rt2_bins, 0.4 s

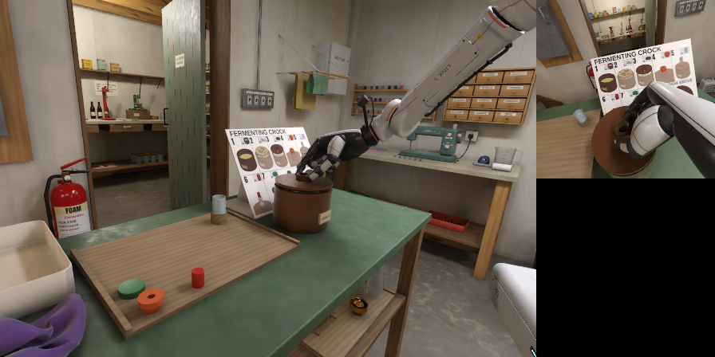R 615 -259 158, 48 49 -72, 71 -70 0, 23, tips 21 36 176, 21 97 178, 9 64 89, -15 61 79, -31 60 72. Camera 418 526 341, 36 -90 -25, -92 -38 5

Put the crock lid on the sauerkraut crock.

0 128 128 119 128 128 128 223 127 116 131 127 140 131 128 128 128 128 128 128 128 128 128
